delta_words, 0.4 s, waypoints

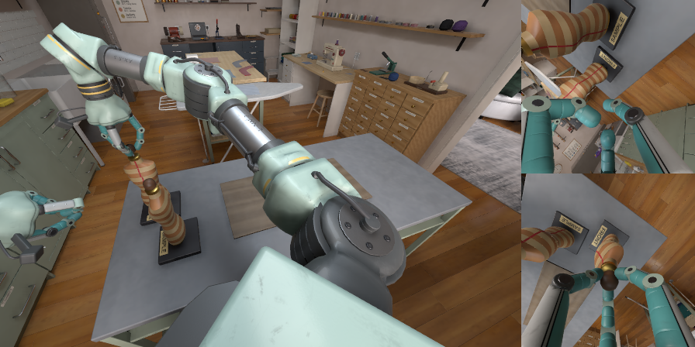R -376 318 454, 0 100 0, -34 0 94, 20, tips 0 -16 146, 16 10 146, -16 9 147. L -419 360 256, 10 77 63, -12 64 -76, 9, tips 0 0 147, 17 -9 108, -16 -10 108. Base. Head -59 42. Camera 603, 0 67 74, 100 0 0

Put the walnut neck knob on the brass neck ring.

R down 7 close 15t500510495i486494493m516492491 L right 0 tipaway 0 open 1t500500500i500500500m500500500 B500500500
